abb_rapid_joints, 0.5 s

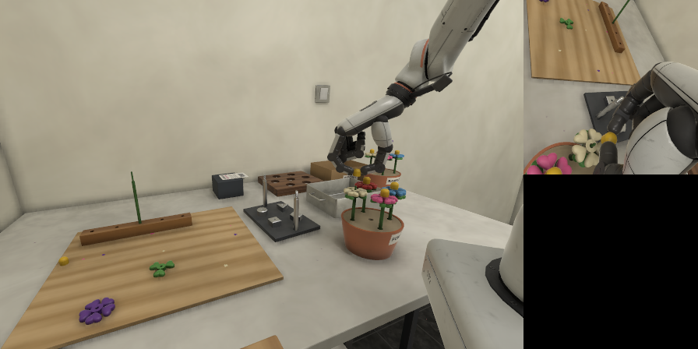R joints 73 1 132 32 61 -129, 297 -320 197, -1 0 -100, 99 12 -1, 3, tips 25 49 154, 26 83 157, 9 63 91, -14 60 82, -31 58 74. Torso joints 582. Base. Camera 290 298 365, 37 -89 -27, -92 -38 -1
MoveAbsJ [73.1,0.5,131.7,31.9,60.8,-128.6], vmax, fine, tool0;
g_MoveTo 3.2;
Set_thumb [25.0,48.6,153.9];
Set_index [25.5,83.4,157.0];
Set_middle [8.9,62.8,91.0];
Set_ring [-14.4,60.1,81.5];
Set_little [-30.8,58.4,73.8];
Set_torso [582.0];
Set_base [0.0,0.0,0.0];

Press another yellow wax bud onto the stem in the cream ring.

MoveAbsJ [73.1,2.9,133.8,35.8,57.4,-132.0], vmax, fine, tool0;
g_MoveTo 0.5;
Set_thumb [25.1,51.6,152.8];
Set_index [26.5,80.1,155.5];
Set_middle [8.9,62.8,90.9];
Set_ring [-14.9,59.8,82.0];
Set_little [-30.0,57.9,74.2];
Set_base [-0.2,0.1,0.0];
